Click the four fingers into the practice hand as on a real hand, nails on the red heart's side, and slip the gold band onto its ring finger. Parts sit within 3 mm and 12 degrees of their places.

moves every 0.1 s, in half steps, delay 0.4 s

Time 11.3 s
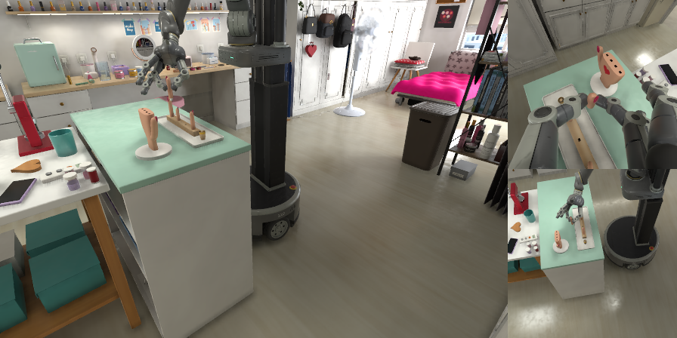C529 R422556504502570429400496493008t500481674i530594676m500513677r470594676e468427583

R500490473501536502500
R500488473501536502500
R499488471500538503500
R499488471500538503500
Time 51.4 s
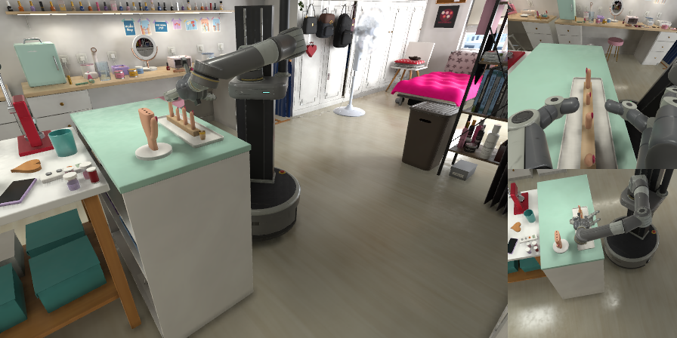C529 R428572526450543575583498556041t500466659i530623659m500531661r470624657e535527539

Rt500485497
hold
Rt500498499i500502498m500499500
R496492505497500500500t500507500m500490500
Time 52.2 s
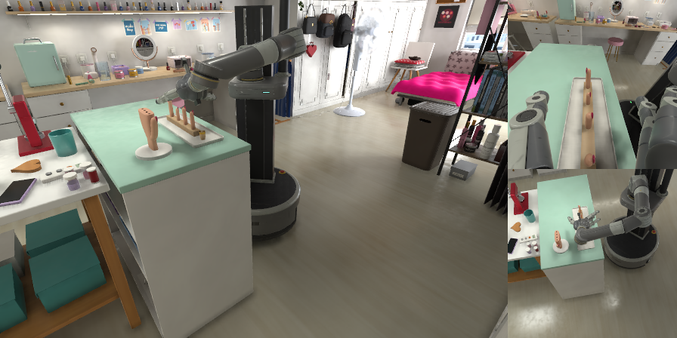C529 R428572526450543575583498556152t500409676i530623659m500591678r470624657e535527539

R441484573479498483500t500506500m500489500
R444488571479498483500t500506500m500488500
R446494570480498485500t500507500m500487500
R459506553485498489500t500508500m500488500
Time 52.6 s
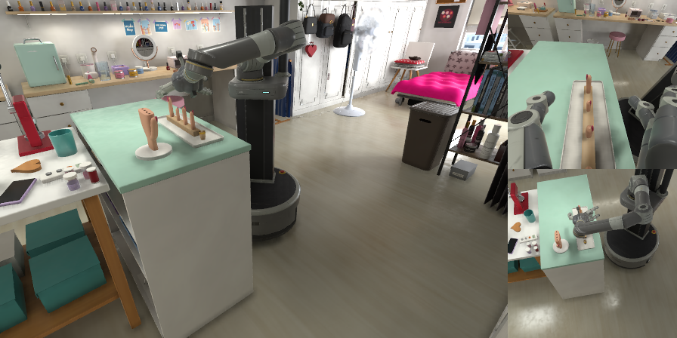C529 R422568533452551572582497557132t500421676i530622659m500576678r470624657e534519541

R478524528491500494500t500508499m500488500
R493524507t500508499m500488500
Rt500509500m500488500
R500502500t500509500m500488500
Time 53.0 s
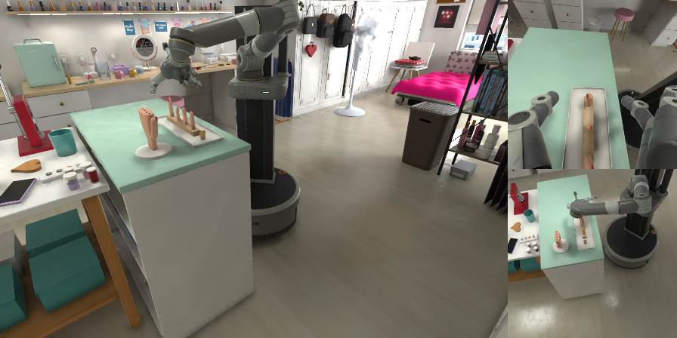C529 R410566549459567562581496558110t500428676i530622659m500562678r470624657e527504545

Rt500510500m500488500
R500500500t500510500m500488500
Rt500510500m500495500
Rt500512500m500495500
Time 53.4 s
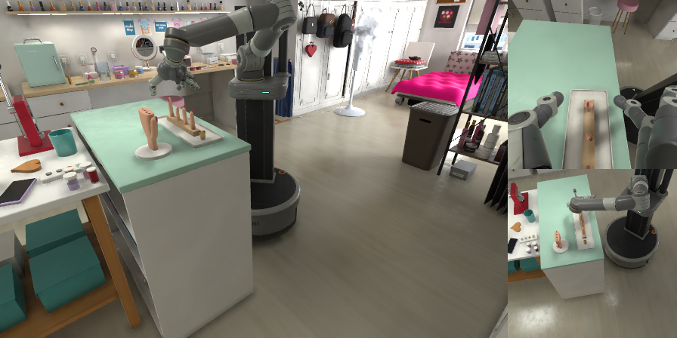C529 R407570552461571559581496558087t500437676i530622659m500547678r470624657e525502545

Rt500512500m500496500
Rt500512500
Rt500512500
Rt500505499i500502498m500492498r500499501
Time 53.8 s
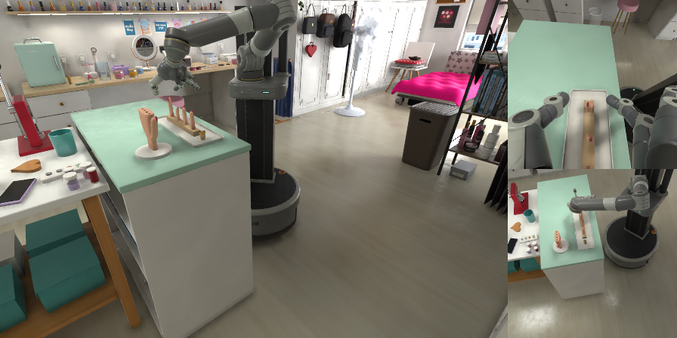C529 R407570552461571559581496558064t500448676i530622659m500535678r470624657e525502545

Rt500501500i500503497m500499500r500500499
Rt500503499m500497499r500500499
Rt500512497i500500499m500487496r500497502
Rt500504500i500503497m500503501r500501499
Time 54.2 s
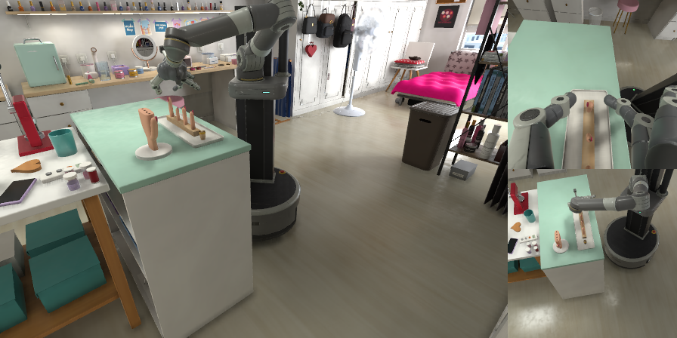C529 R407570552461571559581496558047t500461676i530622659m500531678r470624657e525502545

Rt500503500i500503497m500498500r500500501
Rt500497502i500503497m500510503r500502499
Rt500498501i500503497
R500512500i500503497m500505501e497496502
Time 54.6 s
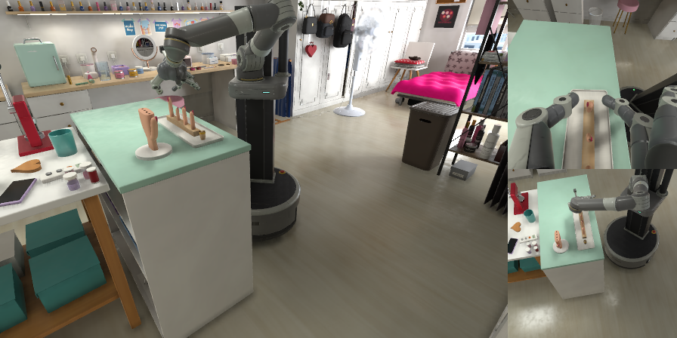C529 R407570552461571559581496558036t500466675i530621661m500525676r470623657e525502545

R500528500i500507494e498504497
R500542500
R500552500
R501554502e503534483
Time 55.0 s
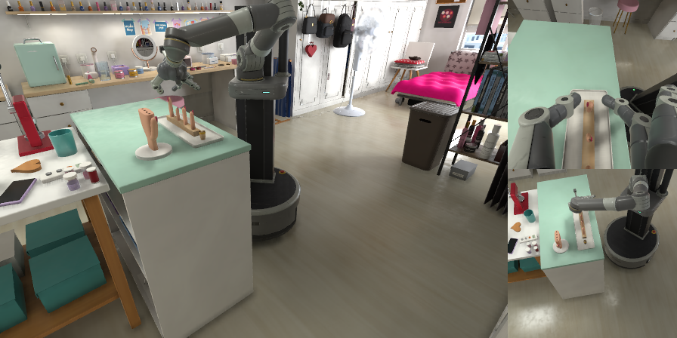C529 R407570552461571559581496558038t500467676i530618663m500529678r470625657e525502545

R501548502e509544481
R500538500e509540484
R499526498e503522490
R500516500e500508497
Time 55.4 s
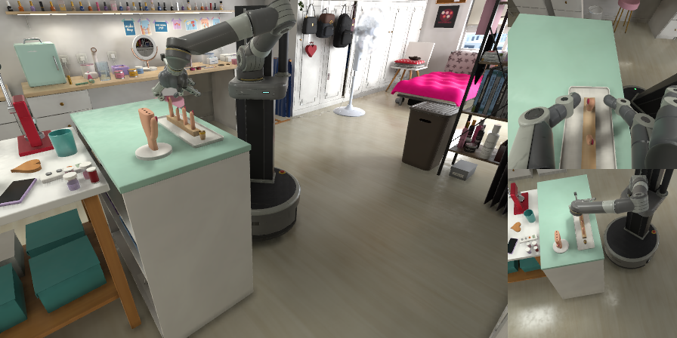C529 R407579552461570559581496558040t500467676i530623658m500531678r470625657e524506543

hold
hold
hold
Rt500501500m500499500
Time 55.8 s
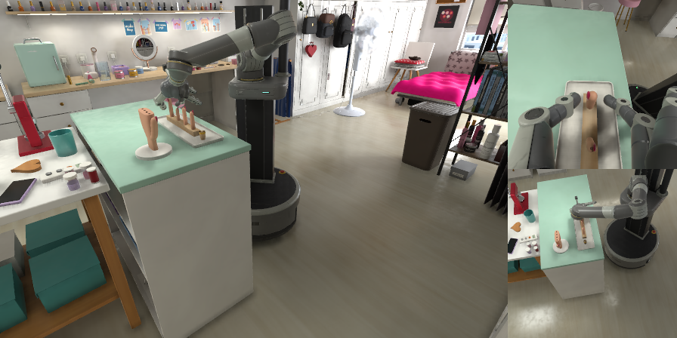C529 R407588552461570559581496558040t500467676i530624657m500531678r470625657e525514540

R498502501t500505500m500495500
R497504500
Rt500505500m500495500
Rt500505500m500495500
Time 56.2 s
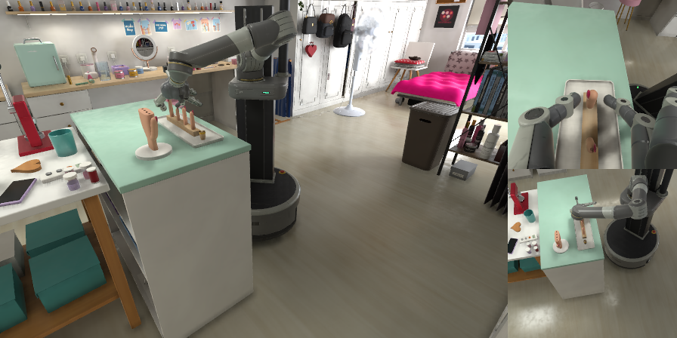C529 R407589552461570559581496558040t500467676i530624657m500531678r470625657e525514540

Rt500505500m500495500
Rt500505500m500495500
Rt500504500m500495500
Rt500504500m500495500
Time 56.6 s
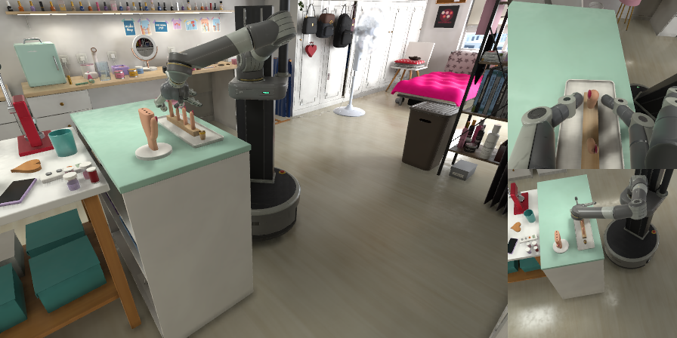C529 R407589552461571559581496558030t500472676i530624657m500526678r470625657e525514539

Rt500504500m500495500
Rt500504500m500495500
Rt500504500m500495500
Rt500504499m500493497
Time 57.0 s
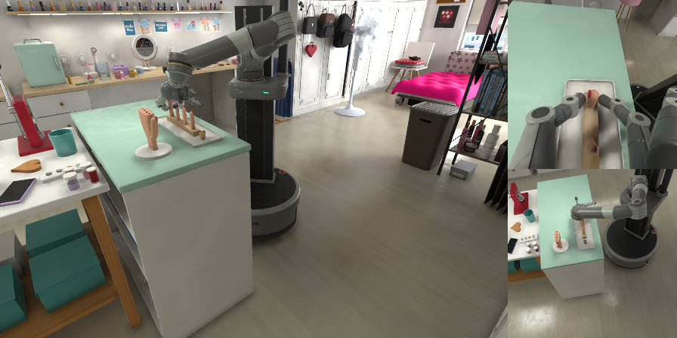C529 R407589552461571559581496558019t500477676i530624657m500520678r470625657e525514539

R500496500t500512495i500497503m500479490r500496503
R500478500t500521490i500493506m500467482r500493506
R500454500t500523489i500491508m500466481r500492507
R501428494500494500500t500523489i500492507m500465481r500492506
R502412489500488500500i500492506r500492506
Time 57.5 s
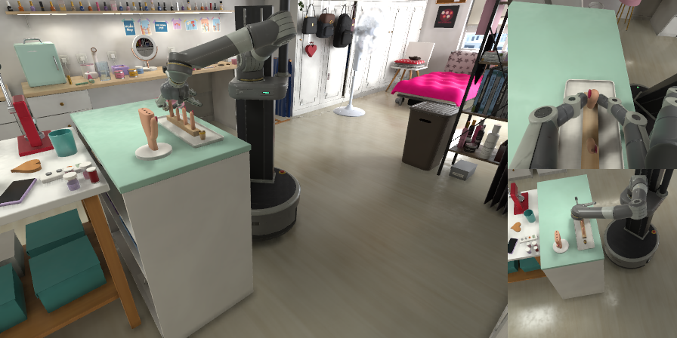C529 R407589552461571559581496558013t500480676i530624657m500516679r470625657e525514540

R503426481500478500500i500493505r500492506
R505450472500468500500i500494504r500492505
R505472469500464500500i500494504r500493505
R507482468500464500500i500495503r500497502
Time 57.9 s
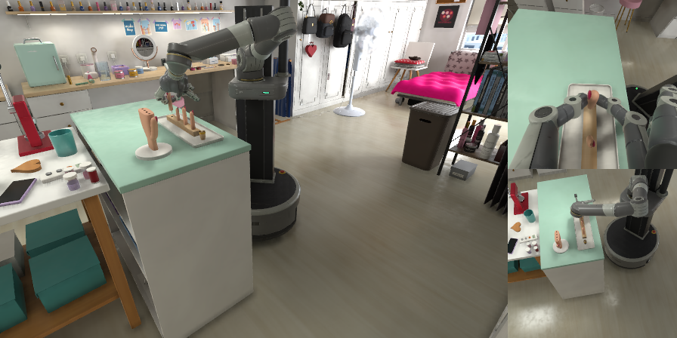C529 R407579552460571558580496560009t500482675i530616664m500515677r470617664e526509542

R504486468501464502500i500496502r500497502e529468538
R504488468501462502500r500501499
R505488469500462500500i500496502
R505488469500464500500i500495502
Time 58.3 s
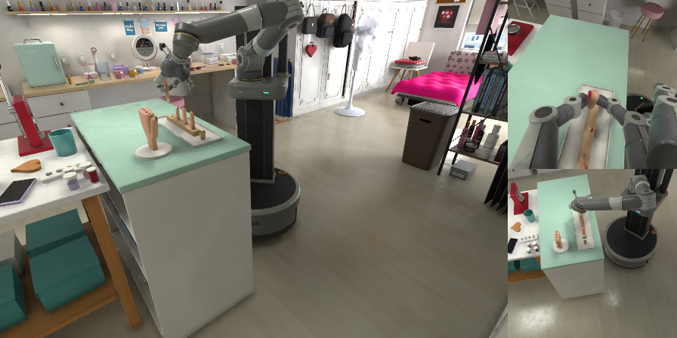C529 R408567546448571547565496576009t500482675i530608670m500515677r470607671e533500551

R504488468500464500500
R504486468500464500500i500495502
R504486471498464501500i500495502
R504486471498462501500
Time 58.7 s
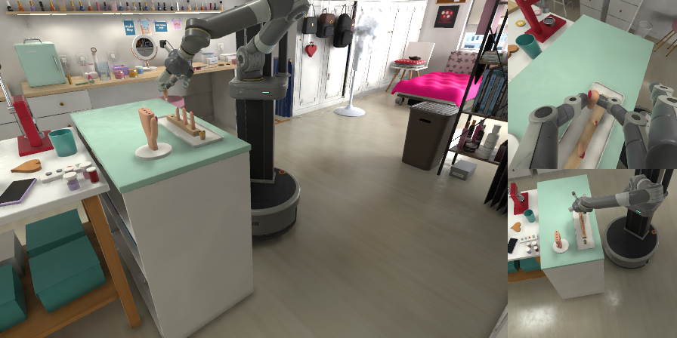C529 R408564538437571531540496591009t500482675i530604672m500515677r470603674e538493559

R503488469499462498500
R503486469499464498500
R501486470500464500500
R501486470498464501500
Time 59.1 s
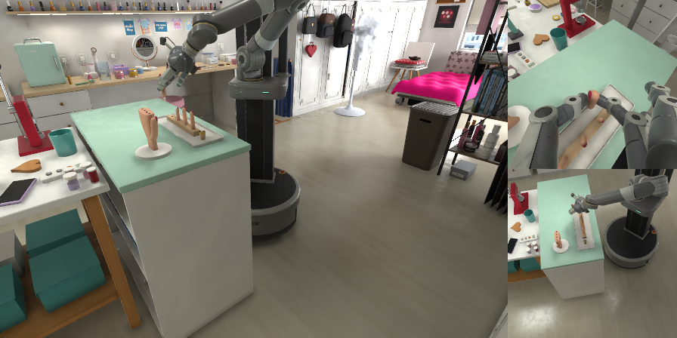C529 R409561531430571512513496599009t500482675i530597675m500515677r470603673e540485569

R501488470498464501500
R501488470500462500500
R501486470500462500500
R501486470499464498500
